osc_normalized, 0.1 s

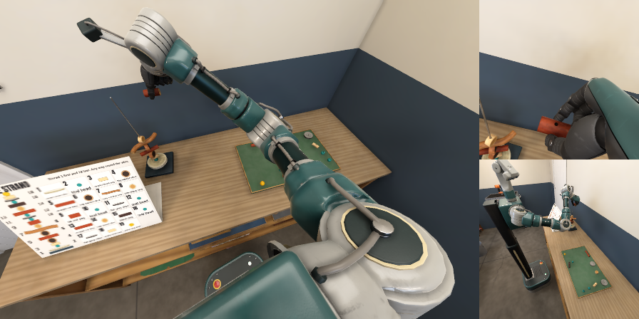R 643 -9 405, 20 34 -92, 94 -32 8, 7, tips 15 31 125, 15 63 126, 7 44 65, -10 41 59, -21 40 53. Base. Head -28 55. Camera 119 -36 687, 51 -27 -82, -46 -89 0

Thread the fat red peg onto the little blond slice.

[0.049, 0.116, 0.039, -0.009, 0.000, 0.074, 1.00, 0.000, 0.000, 0.000, 0.000, 0.000, 0.000, 0.000, 0.000, 0.000, 0.000, 0.000, 0.000, 0.000, 0.000, 0.000, 0.000, 0.000, 0.000, 0.000, 0.000]
